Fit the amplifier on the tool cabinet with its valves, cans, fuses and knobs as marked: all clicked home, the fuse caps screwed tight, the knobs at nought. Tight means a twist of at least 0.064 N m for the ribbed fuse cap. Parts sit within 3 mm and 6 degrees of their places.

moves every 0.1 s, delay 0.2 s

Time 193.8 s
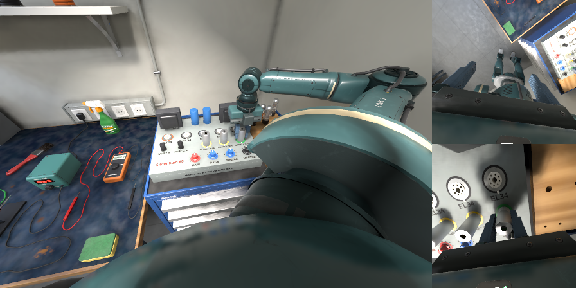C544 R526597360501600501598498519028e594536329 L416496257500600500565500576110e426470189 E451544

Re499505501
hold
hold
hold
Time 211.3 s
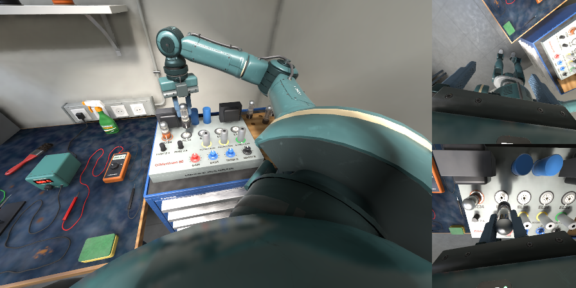C544 R472576364502600501591498542028e543539355 L416496257500600500565500576110e427470189 E451544

hold
hold
R500508501500499500500
R500515501
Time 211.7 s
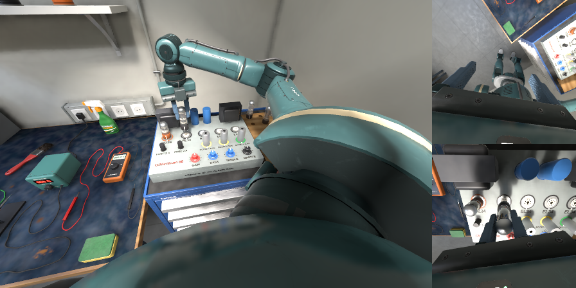C544 R470579366502600501591498542028e542540356 L416496257500600500565500576110e426470189 E451544

R500515501499499500500
R500510500
R500510500
R500512500
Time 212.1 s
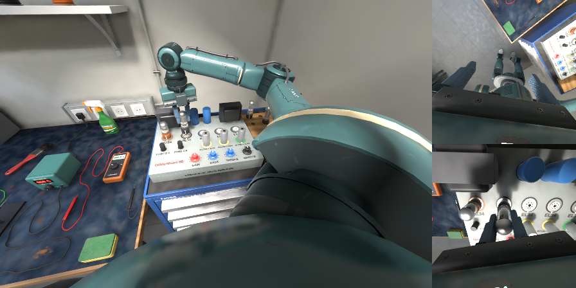C544 R470584366502600501590498544028e543542355 L416496257500600500565500576110e426470189 E451544

R500508500
hold
hold
R500505500
R500508500
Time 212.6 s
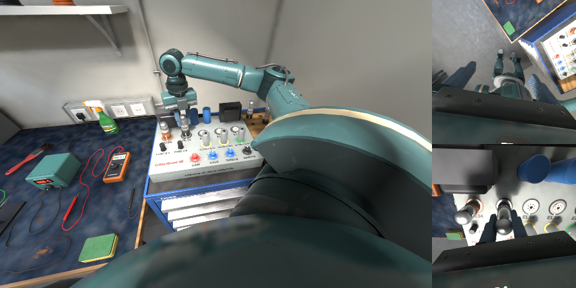C544 R470587366501600501590498544028e543544355 L416496257500600500565500576110e426470189 E451544

R500510500
R500512500500500499500
R500514501
R500515501
R500515500
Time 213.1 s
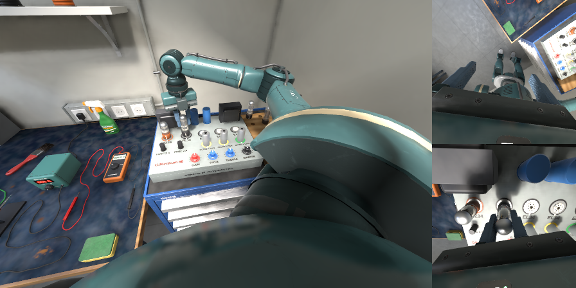C544 R470588366501600501590498544028e543544356 L416496257500600500565500576110e426470189 E451544

R500514500
R500510500
R501506500
R500502500
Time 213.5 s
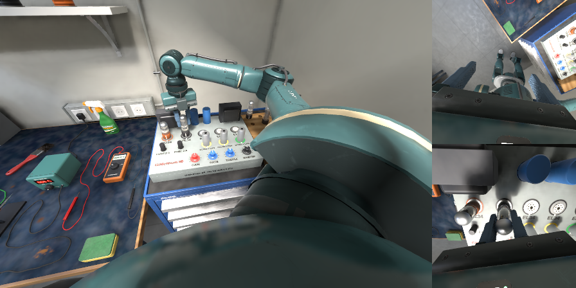C544 R470588367502600501590498544028e542544356 L416496257500600500565500576110e426470190 E451544

R500500500
R500499500
hold
hold
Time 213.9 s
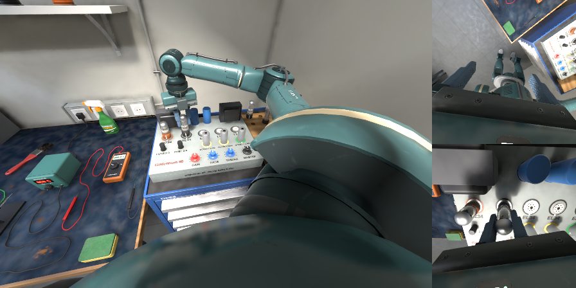C544 R470587366502600501590498544028e543544355 L416496257500600500565500576110e426470189 E451544

R500500500500500500518
hold
hold
R500498500
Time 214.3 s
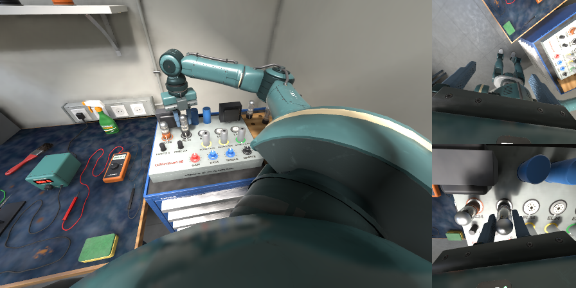C544 R470588366501600501590498544038e543544355 L416496257500600500565500576110e426470189 E451544

R500488500e497491501
R500476500
R500467499
R502464500
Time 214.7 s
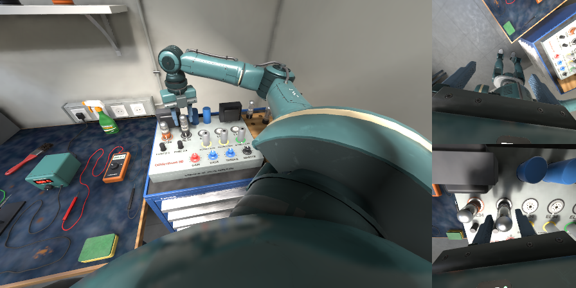C544 R470584366502600501590498544046e543542355 L416496257500600500565500576110e426470189 E451544

R509473501500498499500
R519486503500496499500
R534497507500492500500
R548502510499488500500
